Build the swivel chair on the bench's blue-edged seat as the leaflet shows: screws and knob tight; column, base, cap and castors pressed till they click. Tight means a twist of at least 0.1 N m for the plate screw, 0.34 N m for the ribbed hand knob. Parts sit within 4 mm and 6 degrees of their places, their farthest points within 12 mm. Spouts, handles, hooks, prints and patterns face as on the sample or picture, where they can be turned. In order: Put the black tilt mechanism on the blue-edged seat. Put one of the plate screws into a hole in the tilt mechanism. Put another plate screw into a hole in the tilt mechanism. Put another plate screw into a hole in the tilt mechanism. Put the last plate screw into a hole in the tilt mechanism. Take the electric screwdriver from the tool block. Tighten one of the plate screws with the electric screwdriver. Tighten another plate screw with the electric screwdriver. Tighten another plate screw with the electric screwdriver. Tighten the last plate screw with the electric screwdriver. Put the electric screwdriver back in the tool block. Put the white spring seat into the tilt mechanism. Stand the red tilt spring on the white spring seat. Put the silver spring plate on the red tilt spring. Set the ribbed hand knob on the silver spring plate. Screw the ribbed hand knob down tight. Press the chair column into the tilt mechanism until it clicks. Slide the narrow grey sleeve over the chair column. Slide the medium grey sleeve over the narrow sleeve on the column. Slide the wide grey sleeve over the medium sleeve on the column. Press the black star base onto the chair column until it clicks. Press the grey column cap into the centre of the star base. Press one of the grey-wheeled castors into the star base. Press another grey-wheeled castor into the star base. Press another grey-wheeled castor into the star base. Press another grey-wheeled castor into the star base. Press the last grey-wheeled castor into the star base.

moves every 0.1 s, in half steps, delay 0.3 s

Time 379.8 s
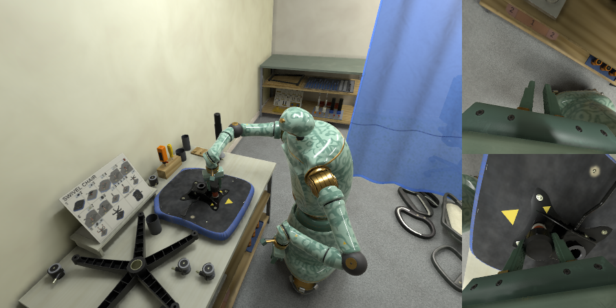C535 R468744513500600502402500483051e499686578 L541791431478597499511504599018e609727388

R500498500497612502500
R500498500497612502500
R500498500497612502500
R500498500498612504500
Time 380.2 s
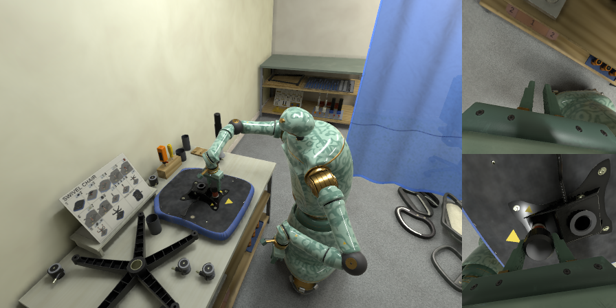C535 R468744513500600502421499561051e499680577 L541791431478597499511504599018e609727388

R500498500498612504500
R500498500498612504500
R500498500498612504500
R502498499498612504500
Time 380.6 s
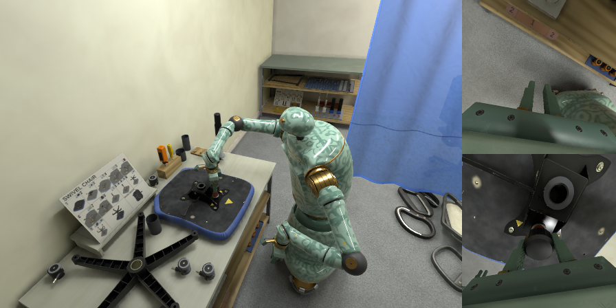C535 R468744513501600501491499600051e500674576 L541791431478597499511504599018e609727388

R502498499498612504500
R502498499499612503500
R499498498499604503500
R499498498499566503500
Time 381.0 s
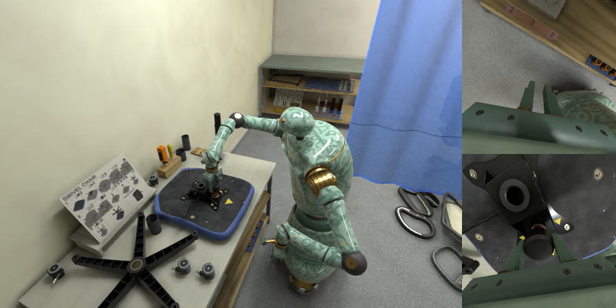C535 R468744514501600500567499574051e501668574 L541791431478597499511504599018e609727388

R499498498499524503500
hold
hold
R499496498499496503511
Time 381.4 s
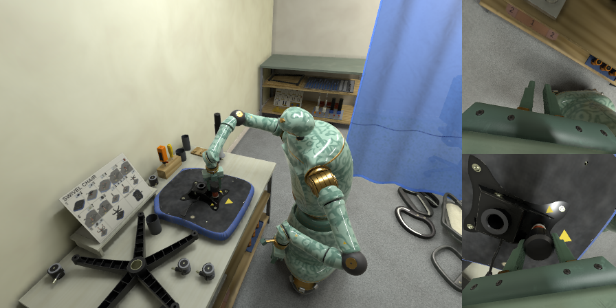C535 R468744514501600500597499523051e503663572 L541791431478597499511504599018e609727388

R499498498499492503500
R500498500499490503500
R503498501501484502500
R503498501501450502500e497508502
R502500499501410502500
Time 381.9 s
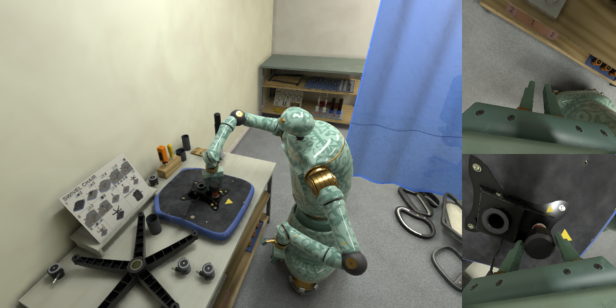C535 R467744513500600500597500524062e503663572 L541791431478597499511504599018e609727388

R500500500501392502500
R499500503501390502500
R501498502500388500500
R503498501500388500500
